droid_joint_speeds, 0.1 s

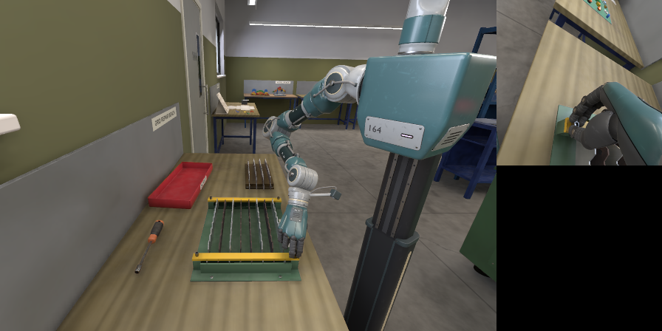R joints 6 58 -65 133 5 -50 38, 271 -81 60, 0 -3 -100, 74 67 -2, 2, tips 16 36 124, 23 52 125, 6 54 125, -10 40 65, -21 39 58. Torso joints 878. Base. Camera 669 304 553, -47 -80 -38, -86 50 2

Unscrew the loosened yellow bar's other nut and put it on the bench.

[1.29, 0.20, -1.03, -0.28, 1.70, 0.70, -2.00, 1.00, 0.003, 0.015, -0.004, 0.000, 0.000, 0.000, 0.000, 0.000, 0.000, 0.000, 0.000, -0.012, 0.006, 0.000, -0.012, 0.005, 0.000, 0.000, 0.00]
